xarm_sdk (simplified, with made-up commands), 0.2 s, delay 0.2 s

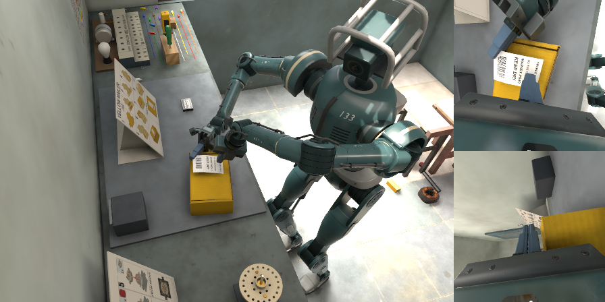R 510 -245 117, 84 54 4, 6 -1 -100, 0. L 435 -172 136, 21 -33 -92, -85 40 -34, 0. Base. Camera 862 592 1148, -34 -58 -74, -87 49 2
right.set_servo_cartesian([510.0, -245.0, 116.6, -87.8, -2.4, -57.4])
right.set_gripper_position(0)
left.set_servo_cartesian([435.4, -171.8, 135.6, -159.5, -11.4, -119.5])
left.set_gripper_position(0)
base.move(0.0, 0.0, 0.0)

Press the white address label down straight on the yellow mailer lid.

right.set_servo_cartesian([509.7, -244.6, 116.9, -87.7, -2.3, -57.3])
left.set_servo_cartesian([433.5, -176.7, 98.1, -159.4, -11.4, -119.4])
left.set_gripper_position(1)
